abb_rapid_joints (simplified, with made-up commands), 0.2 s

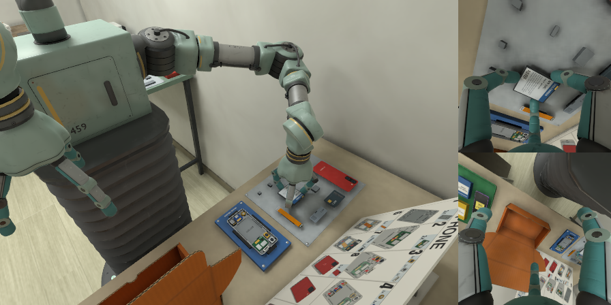R joints 151 27 -126 131 -66 71 145, 312 -119 299, 0 0 -100, 0 100 0, 142, tips 0 -82 147, 71 41 147, -71 41 147. L joints 69 63 -85 109 -133 96 78, 433 350 11, 0 0 -100, 50 87 0, 56, tips 0 37 141, 30 -17 139, -31 -18 140. Torso joints 398. Base. Camera 684 -86 608, -57 48 -66, 67 75 -4
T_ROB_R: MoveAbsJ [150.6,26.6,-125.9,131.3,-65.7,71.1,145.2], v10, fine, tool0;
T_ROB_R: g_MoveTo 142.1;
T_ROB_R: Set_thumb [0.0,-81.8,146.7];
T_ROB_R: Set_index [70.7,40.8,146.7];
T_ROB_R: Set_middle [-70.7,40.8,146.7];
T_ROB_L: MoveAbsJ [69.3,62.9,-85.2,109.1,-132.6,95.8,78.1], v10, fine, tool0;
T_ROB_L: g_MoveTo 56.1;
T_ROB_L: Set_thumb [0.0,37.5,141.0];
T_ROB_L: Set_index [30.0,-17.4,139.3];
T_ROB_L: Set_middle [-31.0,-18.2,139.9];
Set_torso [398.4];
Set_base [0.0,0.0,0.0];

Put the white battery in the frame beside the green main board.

T_ROB_L: g_MoveTo 41.0;
T_ROB_L: Set_thumb [0.0,31.2,139.2];
T_ROB_L: Set_index [23.5,-14.2,137.4];
T_ROB_L: Set_middle [-23.9,-13.2,137.9];
Set_base [0.1,-0.1,0.0];
